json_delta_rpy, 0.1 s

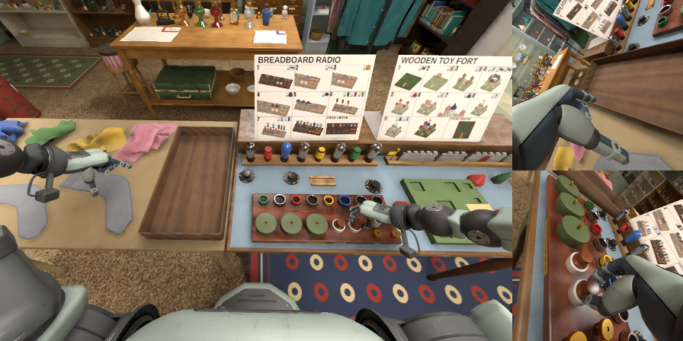R 359 -306 817, 0 6 -100, 71 71 5, 15, tips 12 26 103, 21 54 105, 7 52 104, -9 36 47. L 402 388 975, 0 0 -100, -86 50 -1, 61, tips 12 11 103, 13 -89 104, 5 -36 62, -9 -34 55. Base. Camera 124 13 1397, 59 0 -80, 2 -100 1

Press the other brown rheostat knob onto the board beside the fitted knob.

{"right": {"position": {"x": 1.0, "y": 0.9, "z": 4.9}, "grip": 0.00}}
